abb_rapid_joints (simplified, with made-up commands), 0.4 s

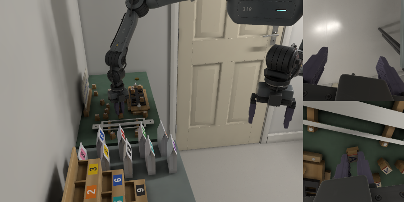R joints 25 78 -74 74 -40 2 37, 268 -632 47, 0 0 -100, 74 -68 0, 17. L joints 34 -14 -17 78 -4 -115 25, 565 29 291, 0 0 -100, 0 -100 0, 94. Torso joints 670. Base. Camera 1365 -96 773, -83 -27 -48, -30 95 -2
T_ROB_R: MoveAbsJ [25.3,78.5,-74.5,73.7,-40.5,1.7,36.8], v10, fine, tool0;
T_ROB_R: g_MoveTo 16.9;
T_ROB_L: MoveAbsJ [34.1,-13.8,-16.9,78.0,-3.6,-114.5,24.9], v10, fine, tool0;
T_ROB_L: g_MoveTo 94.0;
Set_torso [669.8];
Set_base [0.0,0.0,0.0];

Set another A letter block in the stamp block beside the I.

T_ROB_R: MoveAbsJ [21.8,87.6,-74.7,86.5,-37.1,0.2,45.4], v150, fine, tool0;
T_ROB_R: g_MoveTo 8.8;
T_ROB_L: MoveAbsJ [34.1,-13.8,-16.9,78.1,-3.6,-114.6,24.9], v10, fine, tool0;
